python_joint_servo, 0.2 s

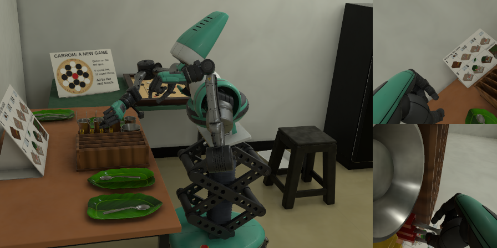R joints 102 52 -96 128 21 -35 2, 550 -7 118, 86 6 -51, -2 100 7, 8, tips 15 30 125, 15 64 125, 7 43 73, -10 40 65, -22 40 58. L joints 39 58 50 140 85 -105 24, 370 330 350, 47 -9 -88, -87 14 -48, 8, tips 15 -30 125, 15 -63 126, 7 -44 74, -10 -40 66, -21 -39 59. Torso joints 135. Base. Camera 612 1767 816, -23 -90 -36, -97 23 4
right.servo_j([1.777, 0.910, -1.682, 2.240, 0.366, -0.618, 0.035])
right.gripper.move(0.008)
right.move_thumb(0.015, 0.030, 0.125)
right.move_index(0.015, 0.064, 0.125)
right.move_middle(0.007, 0.043, 0.073)
right.move_ring(-0.010, 0.040, 0.065)
right.move_little(-0.022, 0.040, 0.058)
left.servo_j([0.672, 1.014, 0.869, 2.449, 1.487, -1.834, 0.411])
left.gripper.move(0.008)
left.move_thumb(0.015, -0.030, 0.125)
left.move_index(0.015, -0.063, 0.126)
left.move_middle(0.007, -0.044, 0.074)
left.move_ring(-0.010, -0.040, 0.066)
left.move_little(-0.021, -0.039, 0.059)
torso.move(0.135)
base.move(0.000, 0.000, 0.000)

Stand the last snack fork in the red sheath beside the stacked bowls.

right.servo_j([1.803, 0.935, -1.671, 2.301, 0.398, -0.656, 0.033])
right.move_thumb(0.015, 0.031, 0.124)
right.move_index(0.015, 0.064, 0.126)
right.move_middle(0.007, 0.043, 0.074)
right.move_ring(-0.010, 0.040, 0.066)
right.move_little(-0.022, 0.040, 0.059)
left.gripper.move(0.009)
left.move_index(0.015, -0.064, 0.126)
left.move_little(-0.022, -0.040, 0.059)
